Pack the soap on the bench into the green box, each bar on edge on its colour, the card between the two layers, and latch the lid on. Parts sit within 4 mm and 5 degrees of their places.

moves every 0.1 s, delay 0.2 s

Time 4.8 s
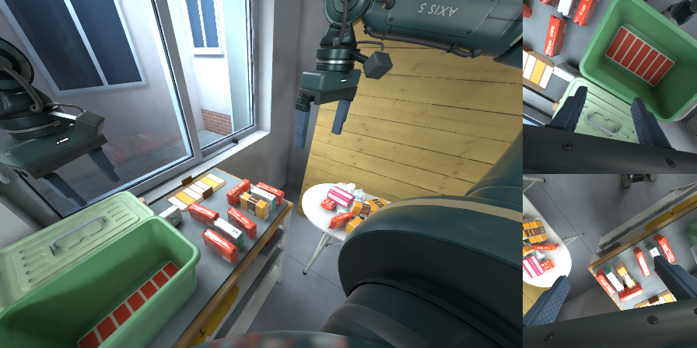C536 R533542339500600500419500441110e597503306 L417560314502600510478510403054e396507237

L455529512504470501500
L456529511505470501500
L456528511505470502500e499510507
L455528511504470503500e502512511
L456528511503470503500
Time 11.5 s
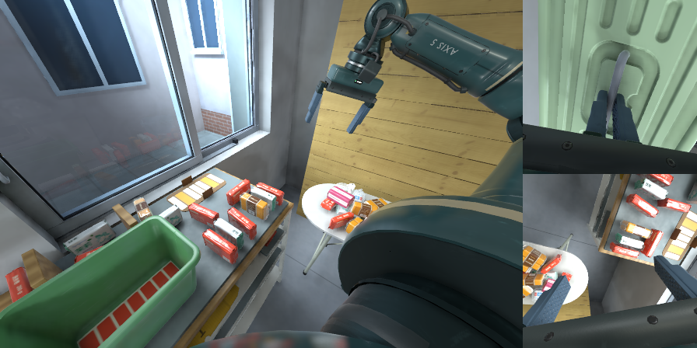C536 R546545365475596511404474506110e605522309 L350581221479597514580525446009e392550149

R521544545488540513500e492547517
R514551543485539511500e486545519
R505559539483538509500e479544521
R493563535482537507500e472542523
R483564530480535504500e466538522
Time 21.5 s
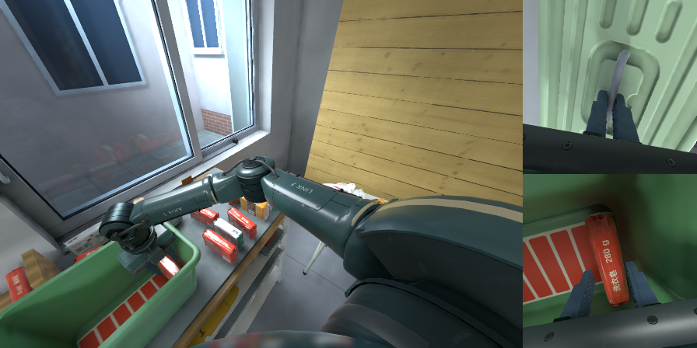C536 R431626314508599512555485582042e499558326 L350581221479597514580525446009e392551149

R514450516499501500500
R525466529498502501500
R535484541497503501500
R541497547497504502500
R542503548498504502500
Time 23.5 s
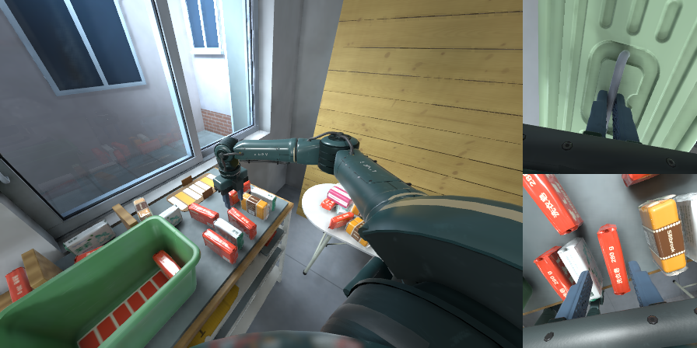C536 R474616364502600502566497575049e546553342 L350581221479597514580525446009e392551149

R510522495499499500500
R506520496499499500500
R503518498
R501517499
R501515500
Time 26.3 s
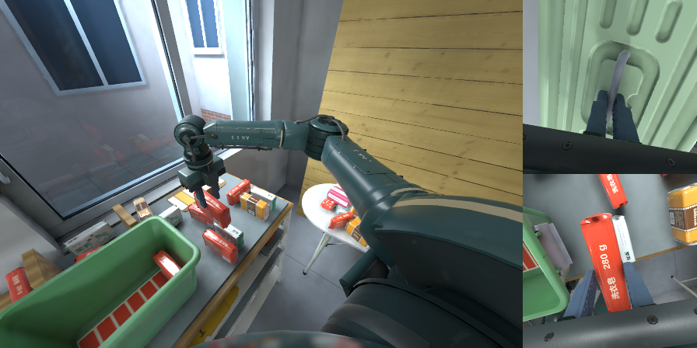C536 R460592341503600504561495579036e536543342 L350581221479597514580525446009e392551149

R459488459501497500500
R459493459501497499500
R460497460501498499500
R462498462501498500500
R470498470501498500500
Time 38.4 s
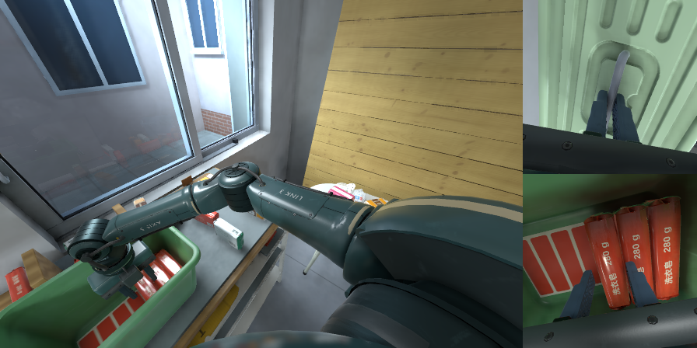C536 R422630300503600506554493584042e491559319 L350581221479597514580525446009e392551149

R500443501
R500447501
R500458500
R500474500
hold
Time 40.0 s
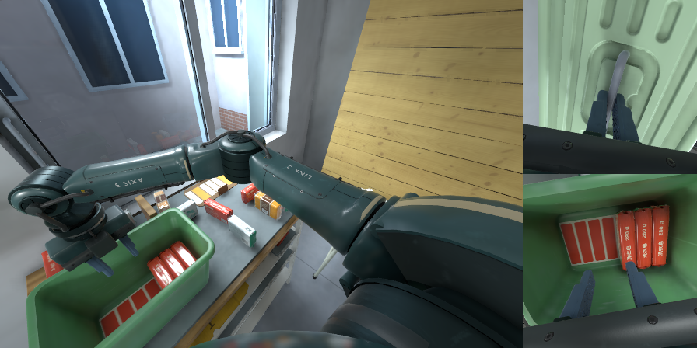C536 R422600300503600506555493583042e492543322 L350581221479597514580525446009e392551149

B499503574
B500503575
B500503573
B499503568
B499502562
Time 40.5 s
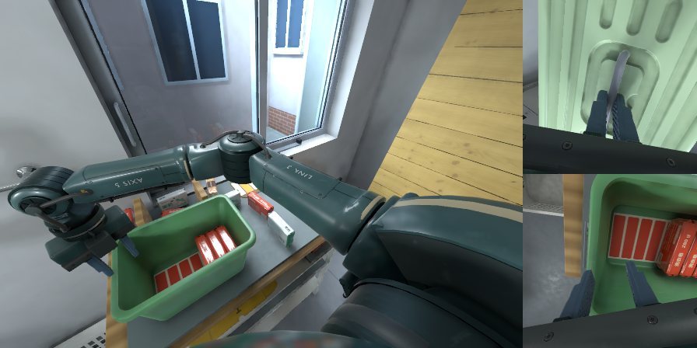C536 R422600300503600506555493583042e491543322 L350581221479597514580525446009e392551149

B499502554
B500502544
B500501532
B500501520
B500500509
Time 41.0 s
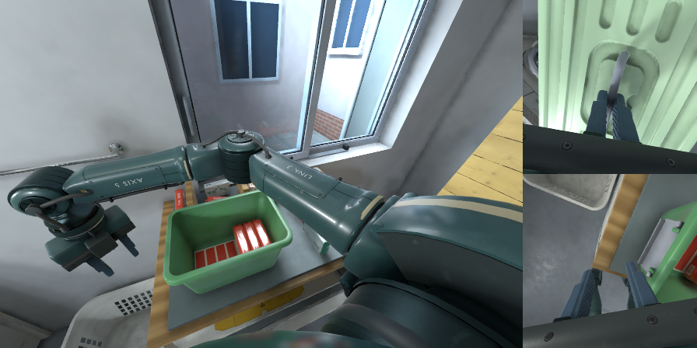C536 R422600300503600506555493583042e491543322 L350581221479597514580525446009e392551149

B500500508
B500501517
B501501531
B501502543
B501502553
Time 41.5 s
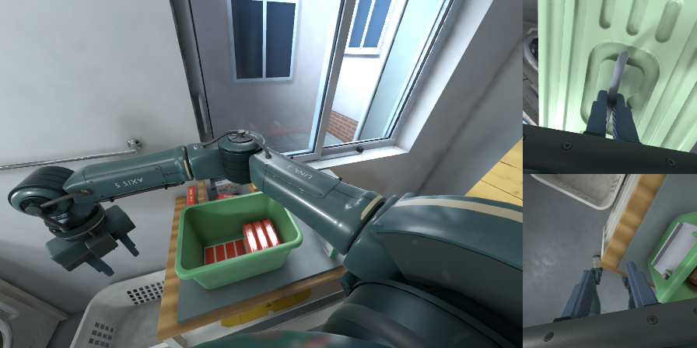C536 R422600300503600506555493583042e491543321 L350581221479597514580525445009e392551149

B501502562
B501502568
B501503572
B501503574
B502503574
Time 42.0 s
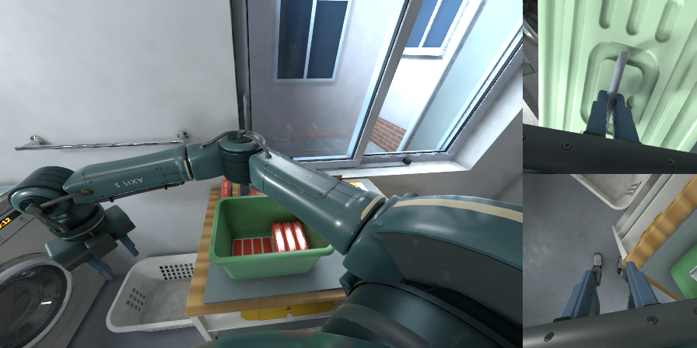C536 R422600300503600506555493583042e491543322 L350581221479597514580525446009e392551149

B502502571
B501502565
B501502558
B501502549
B501502539
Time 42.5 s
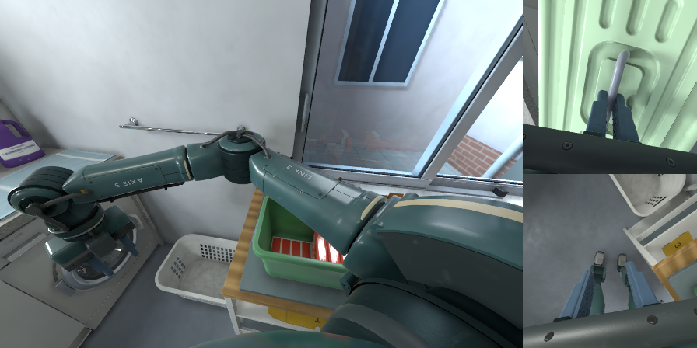C536 R422600300503600506555493583042e492543322 L350581221479597514580525446009e392551149

B500501527
B500500514
hold
hold
hold
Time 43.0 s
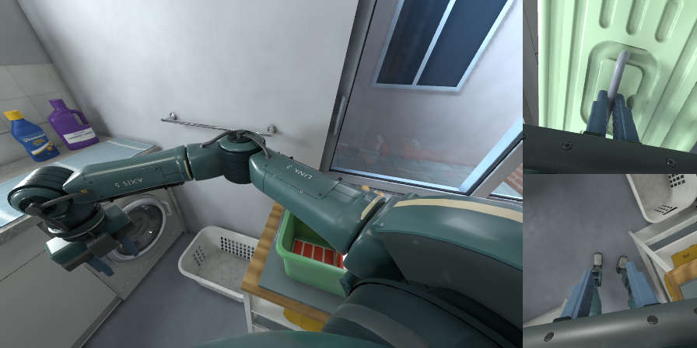C536 R422600300503600506555493583042e492543322 L350581221479597514580525446009e392551149

hold
hold
R517500510500503500507
R535500520500506500500
R547500527500508500500
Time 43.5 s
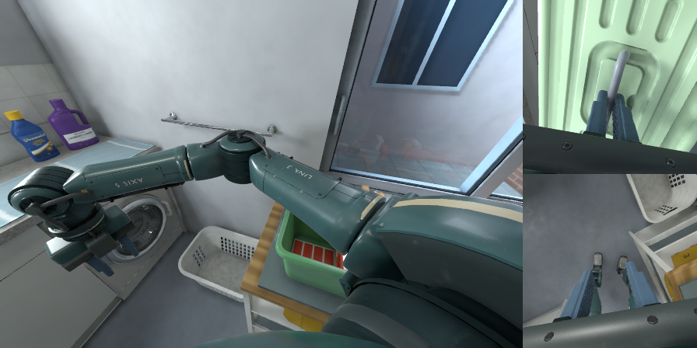C536 R422600300503600506555493583042e491543322 L350581221479597514580525446009e392551149

R553500529500509500500
R556500529500510500500
R558500528499510500500
R559500526499510499500
R560500525500510499500
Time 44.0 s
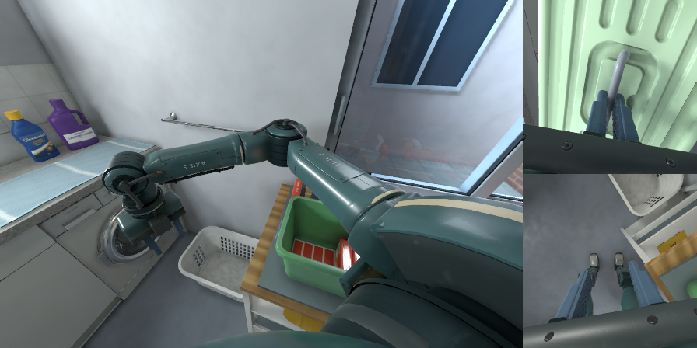C536 R447600314503600505567494574049e516543337 L350581221479597514580525446009e392551149

R559500523500509499500
R560500521500509499500
R560500519500509499500e563497493
R561500518499509500500e565498487
R562500516499509500500e565501479
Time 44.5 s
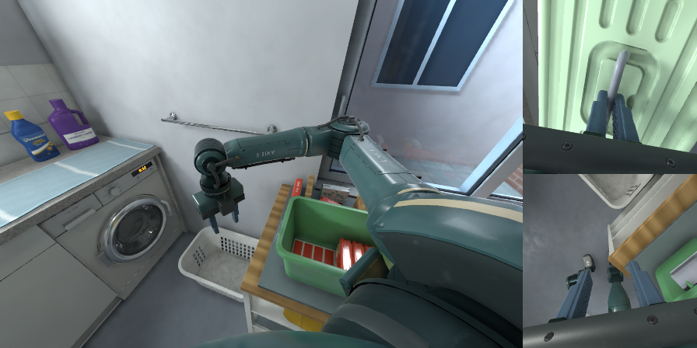C536 R479600327503600504579495561049e551543343 L350581221479597514580525446009e392551149

R562500514500509499500e561501474
R562500512500509499500e559501468
R562500511500509500500
R563500510500509500500
R563500508500509499500
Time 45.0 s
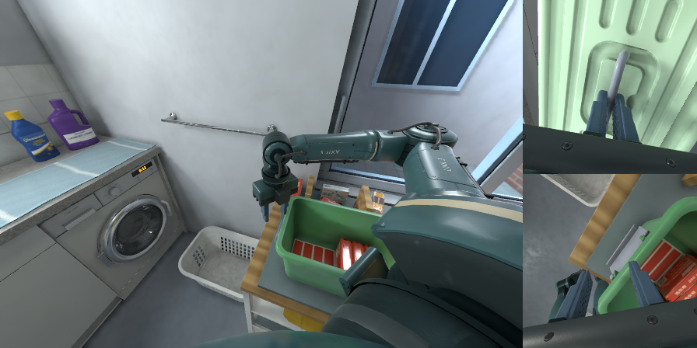C536 R513601336503600501588496546049e587543331 L350581221479597514580525446009e392551149

R563500506500509499500
R564500504500510499500e536502447
R564500503500510500500e528503446
R563499501500509500500e522504447
R563499499500509500500e516503451
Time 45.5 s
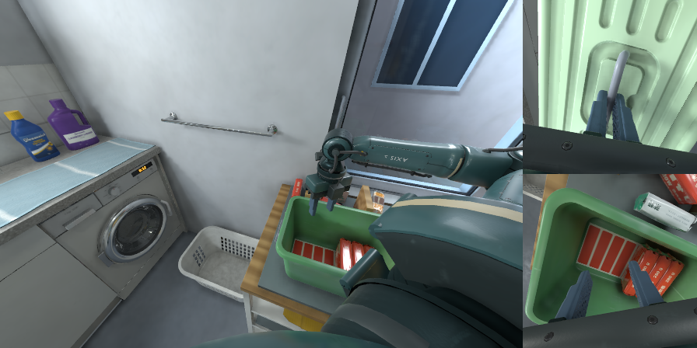C536 R547601340503600500595497530049e612544304 L350581221479597514580525446009e392551149

R562500497500509499500e512503454
R563501496500509499500
R562501494500510500500
R563501492500510500500
R562504492500510500500e501501471
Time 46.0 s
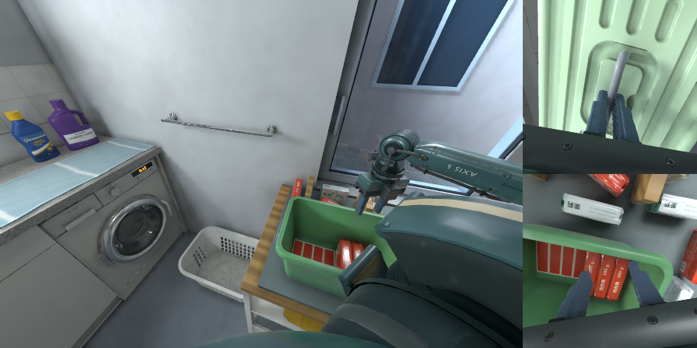C536 R582602340502600499599498513049e621546277 L350582221479597514580525446009e392551149

R560510491500509499500e500503476
R560515489500509499500e499504481
R557521488500509500500e499503486
R553526488501509500500e499504490
R541523490501507499500e499508494
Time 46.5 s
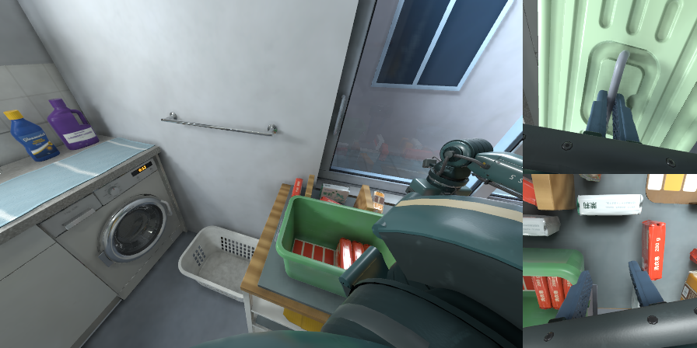C536 R616606336501600498600499495049e622546261 L350581221479597514580525446009e392551149

R528516493500505499500
R514508497
hold
hold
hold
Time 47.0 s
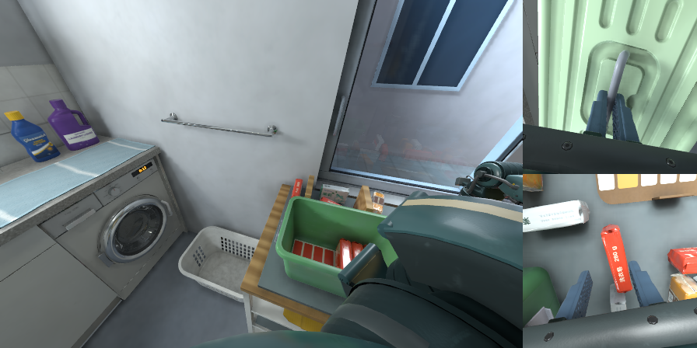C536 R635616332500600498599499483049e622549259 L350581221479597514580525446009e392551149

R500500500
hold
R500501500
R500501501
hold
hold
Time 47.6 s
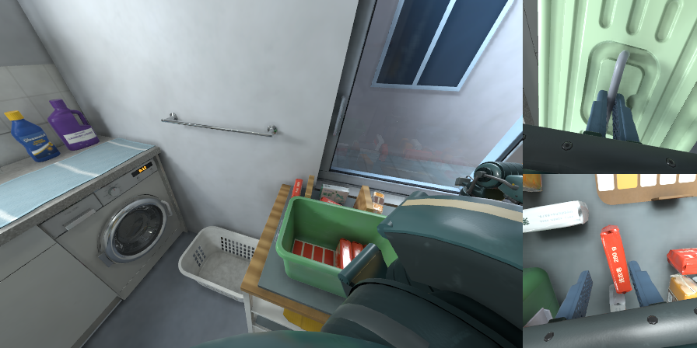C536 R635617332501600498599499484049e622549259 L350582221479597514580525446009e392551149

hold
R502510492
R503519484
R503523483500499500500
R502523486
R501521491e498509493
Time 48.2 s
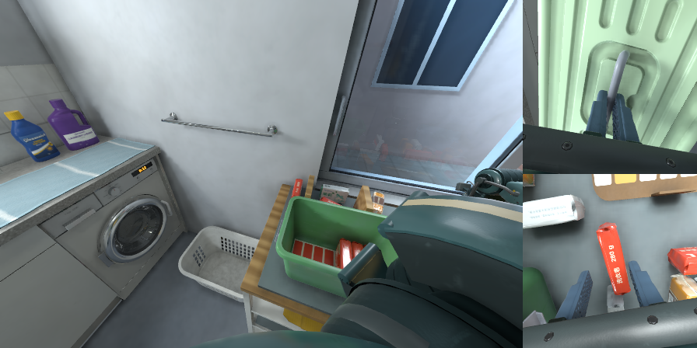C536 R636621329501600498599499484049e622550257 L350581221479597514580525446009e392551149

R501519495
R501518498
R500516499
R500509500
R500503500
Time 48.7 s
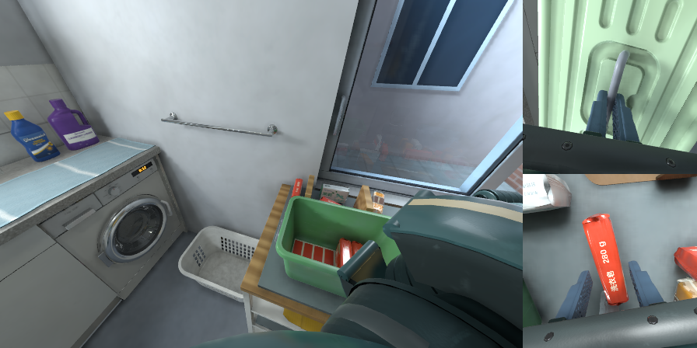C536 R637632324501600498599499485049e621554254 L350581221479597514580525446009e392551149

hold
R500500500500500500460
R500500500500500500460
R500500500500500500460
R501500500500500500464
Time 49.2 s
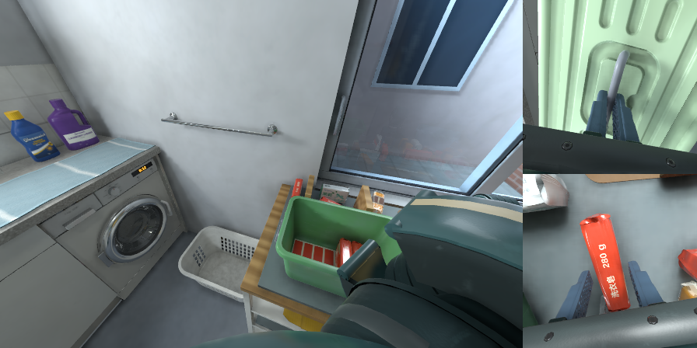C536 R636635324501600498599499485043e621554255 L350581221479597514580525446009e392551149

hold
hold
R500481500
R499461500e500487491
R497446500e500483491
R495439501e500481493
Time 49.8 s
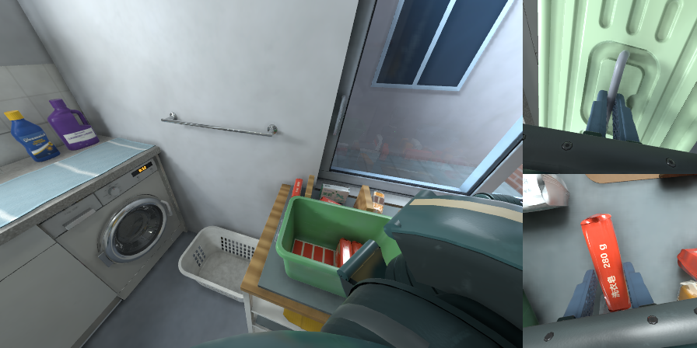C536 R636632324501600498599499485036e621553254 L350581221479597514580525446009e392551149

R487440502500501500500e500480494
R478443503500501501500e499482496 Le500500500
R468447504500501501500e500486500
R460454505501502502500e500487502 Le500500500
R452467506501502502500e500490504
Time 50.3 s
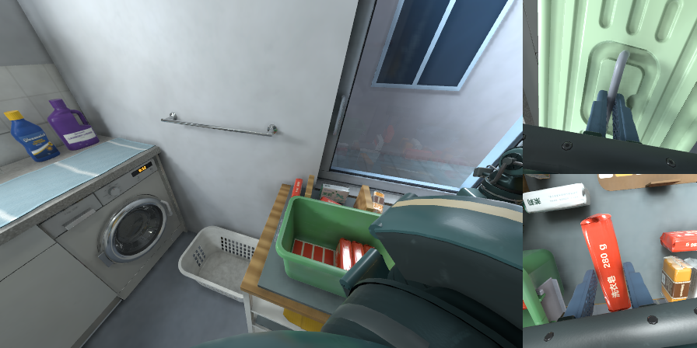C536 R631600325500600498599499483036e621543250 L350581221479597514580525446009e392551149

R443477506500502502500e501496510 Le499502502
R439487507500502502500e503499514
R438496507501503503500e503500518
R437500507501503503500e503501524
R437500507501503503500e502499531
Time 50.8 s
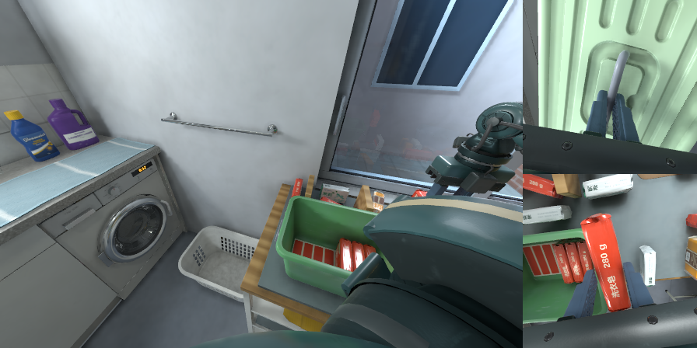C536 R604583327498600499598502479036e621538254 L350581221479597514580525446009e392551149

R436502507501503503500e501499537
R437502507501502503500e499500543
R437503507500502503500e496503551
R437504507500503503500
R438503507501503503500
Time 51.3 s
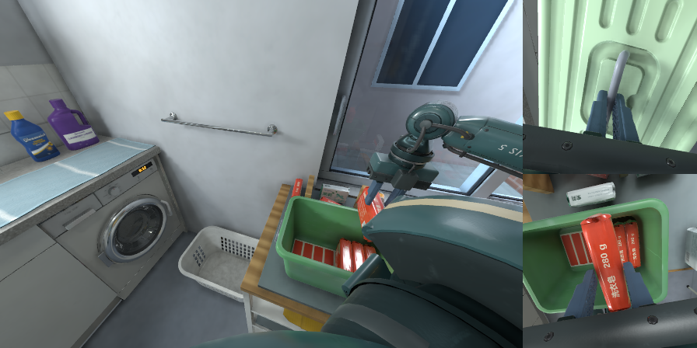C536 R569583330494600502596506474036e622538272 L350581221479597514580525446009e392551149

R440503506501502503500
R451503505501502502500
R468502503
R484500502500501501500
R495499501
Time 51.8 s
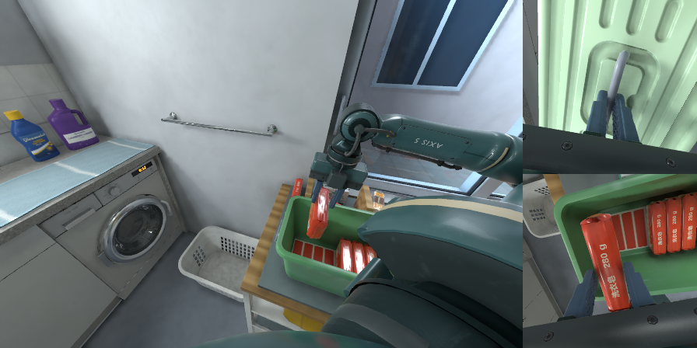C536 R537585332491600503595510470036e612540303 L350581221479597514580525446009e392551149

hold
hold
R500516500
R500534500
R500544499
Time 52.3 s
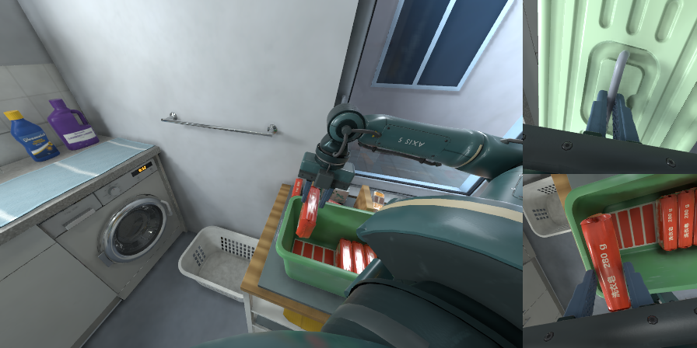C536 R533586333490599504595511469036e610541307 L350581221479597514580525446009e392551149

R500548499
R500548499501500501500
R500546500
R500542499
R500539499
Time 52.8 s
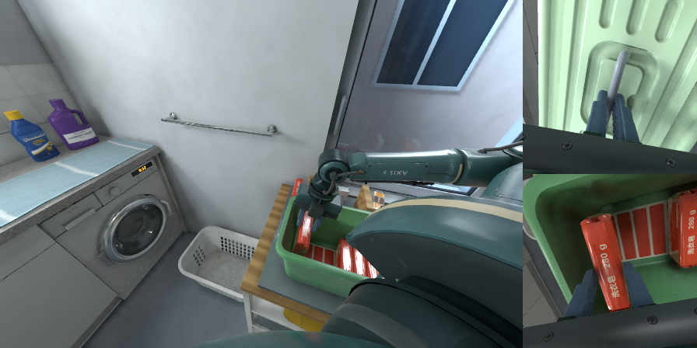C536 R533611332489599504595512470036e610541308 L350581221479597514580525446009e392551149

R501532500
R500525500
R499518500
R499512499
R500506500
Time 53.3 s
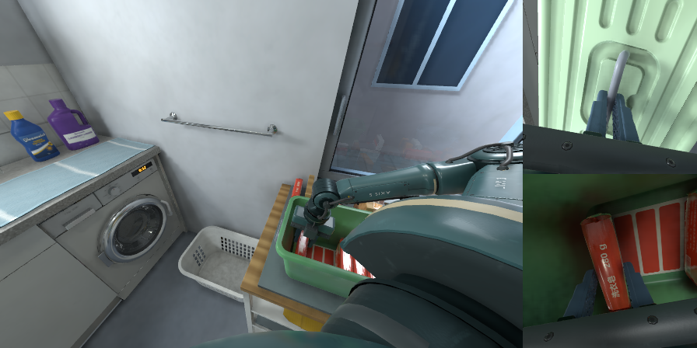C536 R532630332489599504595512470036e606545313 L350581221479597514580525446009e392551149

R500502499
hold
hold
R500499500
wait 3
R500500500500500500510
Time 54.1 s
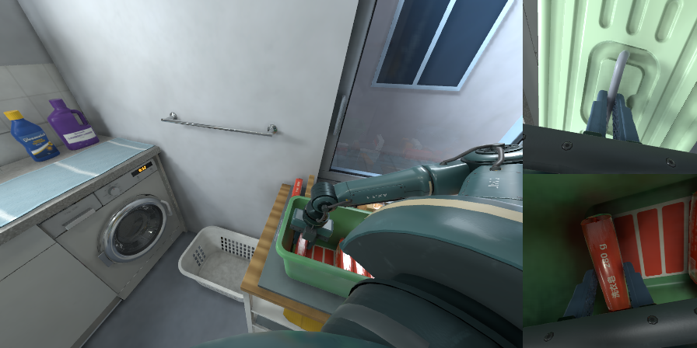C536 R532632332489599504595512470036e605546314 L350581221479597514580525446009e392551149

R500500500500500500506
hold
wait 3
R501493500
R501476500
R501458501
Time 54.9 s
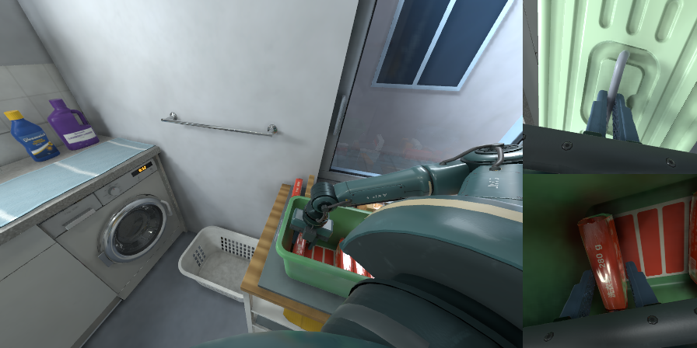C536 R532632332489599504595512470042e605546314 L350581221479597514580525446009e392551149

R501446501
R508446503500497500507
R524458508500490499500
R540472513499485498500
R551486516499481498500e515487465
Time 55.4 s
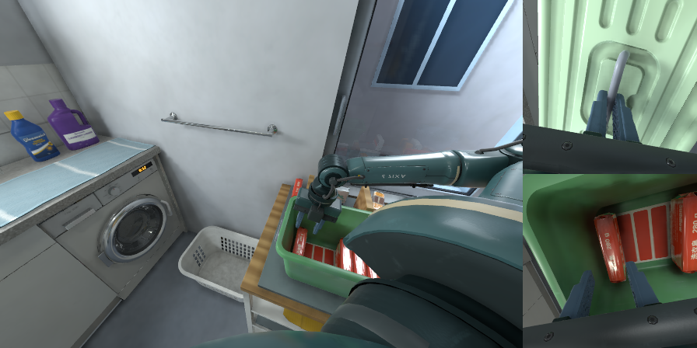C536 R534609333489599505595512471047e610540307 L350581221479597514580525446009e392551149

R559494516499478499500e513489464
R561498512499478499500e510491467
R563498509500479498500
R563499505501480498500
R563500501500480498500
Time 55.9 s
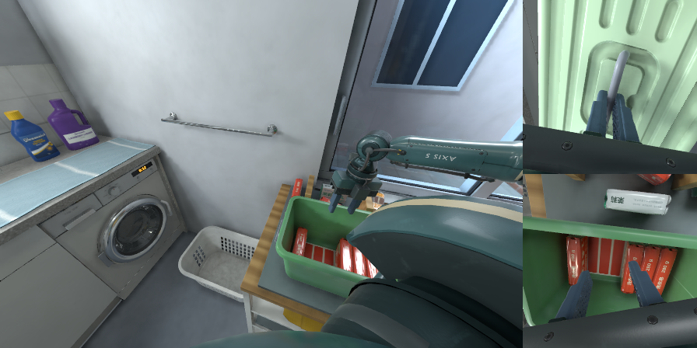C536 R562602341491600499599509506049e618533288 L350581221479597514580525446009e392551149

R562501498500481498500e503496476
R562501495501481498500e502499478
R562502491501481498500e501498479
R562504488500481498500e501499481
R560506484500482498500e501502482
